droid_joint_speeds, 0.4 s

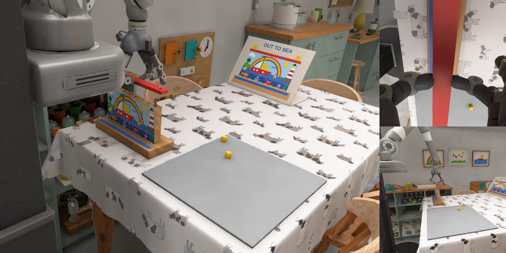R joints -28 35 5 119 -15 30 31, 451 240 231, 0 -1 -100, 100 0 0, 24, tips 0 -25 157, 30 94 176, 0 22 159, -30 95 177. Torso joints 936. Base. Camera -275 -646 612, 68 59 -43, 68 -73 8

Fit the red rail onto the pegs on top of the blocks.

[-0.10, 0.13, -0.01, -0.12, 0.00, -0.01, 0.08, 0.94, 0.000, 0.000, 0.000, 0.000, 0.000, 0.000, 0.000, 0.000, 0.000, 0.000, 0.000, 0.000, 0.000, 0.000, 0.000, 0.000]
